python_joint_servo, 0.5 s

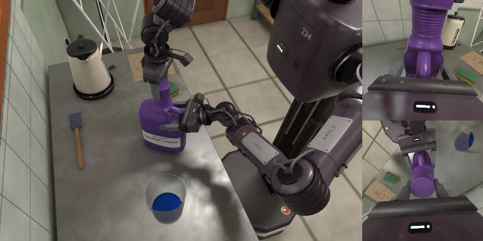R joints 130 14 -126 92 -65 39 -159, 510 -72 297, -1 0 -100, 61 80 0, 57. L joints 74 30 -122 114 37 -50 68, 497 -63 169, 79 -50 -34, -53 -85 1, 86. Torso joints 817. Camera 638 512 913, -19 -58 -79, -95 31 0
right.servo_j([2.276, 0.246, -2.193, 1.599, -1.132, 0.676, -2.776])
right.gripper.move(0.057)
left.servo_j([1.288, 0.527, -2.135, 1.997, 0.637, -0.877, 1.193])
left.gripper.move(0.086)
torso.move(0.817)

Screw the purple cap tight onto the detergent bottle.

right.servo_j([2.261, 0.247, -2.196, 1.603, -1.121, 0.659, -2.770])
right.gripper.move(0.040)
left.servo_j([1.288, 0.527, -2.135, 1.996, 0.639, -0.876, 1.193])
left.gripper.move(0.070)
